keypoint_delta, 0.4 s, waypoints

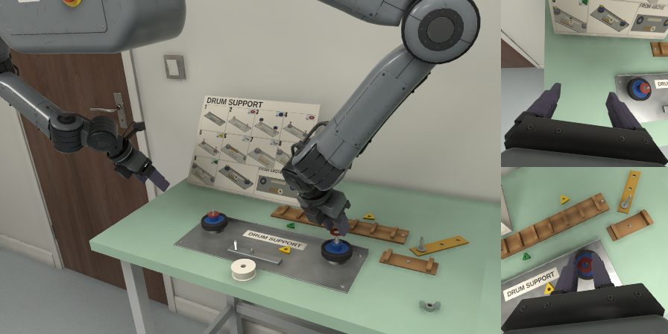R 155 519 854, 37 85 38, 71 0 -70, 28. L -306 488 1099, 38 83 41, 74 0 -68, 85. Base. Camera 608, -3 39 92, 100 8 0

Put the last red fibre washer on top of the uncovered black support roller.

R499512500504500497497500504 L500500500 B500500500
